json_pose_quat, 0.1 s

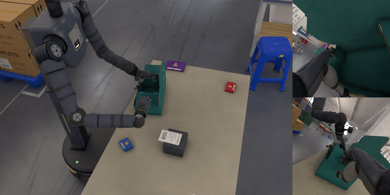R 482 -131 90, 2 59 -81, 2 81 59, 30, tips 16 28 122, 21 70 124, 4 76 124, -12 80 122, -27 82 109. L 476 74 62, 3 1 -100, -86 -52 -3, 96, tips 14 36 107, 19 -131 106, 4 -129 109, -13 -123 111, -29 -119 90. Base. Camera 735 -1203 1264, -15 69 -71, 99 14 -7
{"right": {"position": [0.482, -0.131, 0.090], "rotation": [0.005, 0.011, 0.951, 0.310], "gripper": 0.030, "thumb": [0.016, 0.028, 0.122], "index": [0.021, 0.070, 0.124], "middle": [0.004, 0.076, 0.124], "ring": [-0.012, 0.080, 0.122], "little": [-0.027, 0.082, 0.109]}, "left": {"position": [0.476, 0.074, 0.062], "rotation": [0.010, -0.870, 0.492, -0.013], "gripper": 0.096, "thumb": [0.014, 0.036, 0.107], "index": [0.019, -0.131, 0.106], "middle": [0.004, -0.129, 0.109], "ring": [-0.013, -0.123, 0.111], "little": [-0.029, -0.119, 0.090]}, "base": [0.000, 0.000, 0.000]}

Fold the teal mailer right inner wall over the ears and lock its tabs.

{"right": {"position": [0.484, -0.114, 0.077], "rotation": [0.002, 0.012, 0.939, 0.343], "gripper": 0.045, "thumb": [0.015, 0.017, 0.125], "index": [0.021, 0.078, 0.126], "middle": [0.004, 0.077, 0.125], "ring": [-0.012, 0.077, 0.122], "little": [-0.027, 0.080, 0.109]}, "left": {"position": [0.475, 0.076, 0.049], "rotation": [0.005, -0.870, 0.493, -0.003], "thumb": [0.015, 0.031, 0.109], "index": [0.021, -0.125, 0.111]}}
